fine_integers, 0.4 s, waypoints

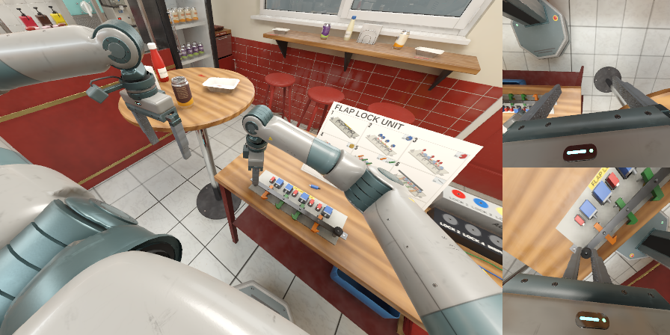R 491 221 52, 0 0 -100, -91 -41 0, 24. L 348 450 230, 0 0 -100, 0 100 0, 128. Base. Camera 124 42 573, 59 32 -75, 48 -88 0
49144,22131,5232,-26346,17040,46,2397,34790,45004,23005,15,-31402,27,12800,0,0,0

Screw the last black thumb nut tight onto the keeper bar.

49142,22072,5241,-29907,9576,77,3897,34802,44971,23017,16,-31402,1,12800,9,-7,4
